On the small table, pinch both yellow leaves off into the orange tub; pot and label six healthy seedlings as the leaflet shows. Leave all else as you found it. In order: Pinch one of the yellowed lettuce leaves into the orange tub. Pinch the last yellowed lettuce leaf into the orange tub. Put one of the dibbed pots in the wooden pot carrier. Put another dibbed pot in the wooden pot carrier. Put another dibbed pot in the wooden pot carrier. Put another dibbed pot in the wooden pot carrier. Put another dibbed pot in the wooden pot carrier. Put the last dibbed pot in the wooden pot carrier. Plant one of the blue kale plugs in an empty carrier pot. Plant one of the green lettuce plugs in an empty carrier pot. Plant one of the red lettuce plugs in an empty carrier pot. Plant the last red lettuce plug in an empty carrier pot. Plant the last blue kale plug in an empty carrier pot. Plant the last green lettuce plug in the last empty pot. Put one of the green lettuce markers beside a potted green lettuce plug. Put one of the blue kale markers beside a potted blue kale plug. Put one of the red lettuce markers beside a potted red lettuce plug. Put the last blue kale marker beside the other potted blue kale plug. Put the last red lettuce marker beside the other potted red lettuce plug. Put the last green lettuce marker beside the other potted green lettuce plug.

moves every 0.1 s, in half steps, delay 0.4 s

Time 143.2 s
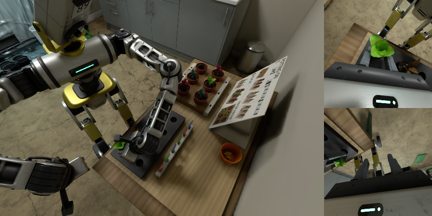C554 R424648287480594528419500441054e365581284 L453670320440577522534500594035e507607374

L596452521500476500500
L596452525500476500500
L595454533500474500500e532474571
L592458539500472500500
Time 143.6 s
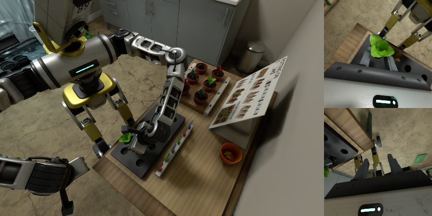C554 R424648287480594528419500441054e365582284 L467657322437576516524500597035e515600385

L588462548500472500500
L585464556500470500500
L580468563500468500500
L575472571502468499500e510490597
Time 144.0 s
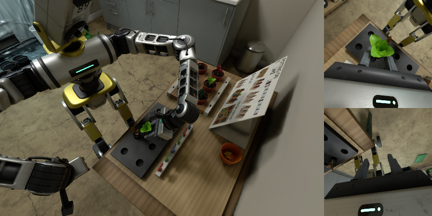C554 R424648287480594528419500441054e365581284 L488647329435576502504500600035e523595401

L570476578502468499500
L565480585500468500500
L559486591501468502500
L551490593501468502500
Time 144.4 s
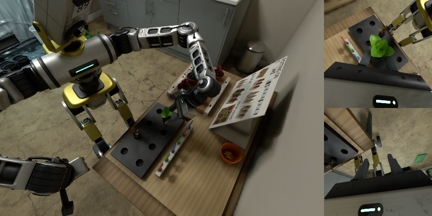C554 R424648287480594528419500441054e365581284 L506639342437576487480500598035e526593423

L544494597500468500500
L541496601502468499500
L541498601502468499500
L540500599500470500500
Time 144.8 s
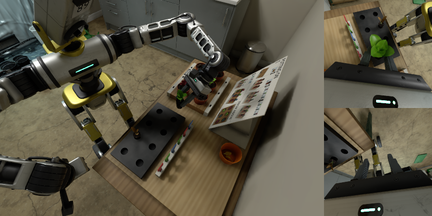C554 R424648287480594528419500441054e365581284 L519635361442576472456500590035e523597447

L541504601500470500500
L541506601500468500500
L543510600500468500500e451546552
L546514598503468501500e456544540
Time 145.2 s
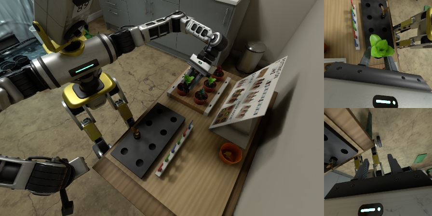C554 R424648287480594528419500441054e365581284 L527635384451576458435500576035e514606468

L548518597503468501500e457534535
L548520597500468500500e461530528
L551524598500468500500
L552528595502468499500
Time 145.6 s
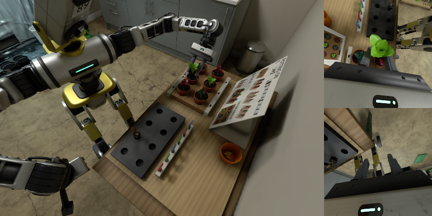C554 R424648287480594528419500441054e365581284 L536636406462576447419500558035e502616480

L553532594502468499500
L552534592500470500500e486510508
L551544586500470500500e489512504
L546554575502474499500e494508501
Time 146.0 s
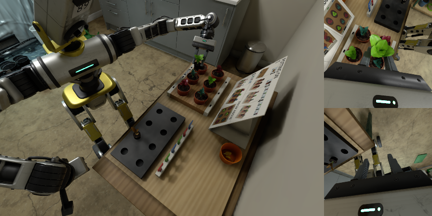C554 R424648287480594528419500441054e365581284 L546641428476576440407500537035e494621485

L531554549502484499500
L516546521502492499500
L506526503
hold
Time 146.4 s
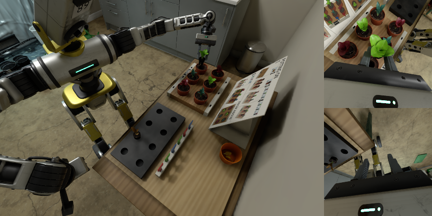C554 R424648287480594528419500441054e365581284 L557650447490576436401499514035e492623486

L500500500
L500500500
hold
hold
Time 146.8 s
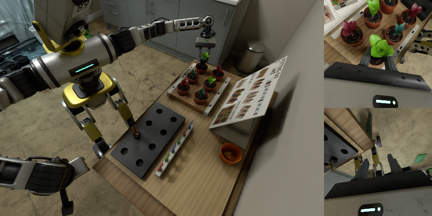C554 R424648287480594528419500441054e365581284 L560658452494577436400500509035e492623486

L498510501
L498522501499500498500
L498530501
L500534500
L501532502
L500526500
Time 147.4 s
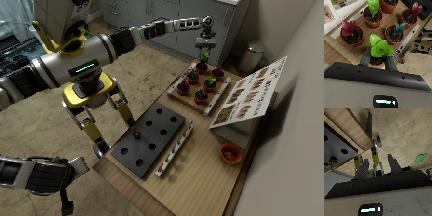C554 R424648287480594528419500441054e365581284 L560660452494577436400500509035e491624486

L500514500
L500504500500500500510
L500500500500500500504
hold
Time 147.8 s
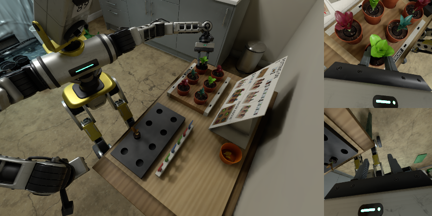C554 R424648287480594528419500441054e365581284 L560666452494576436400500509035e491625486

hold
hold
hold
L500484513e502502499
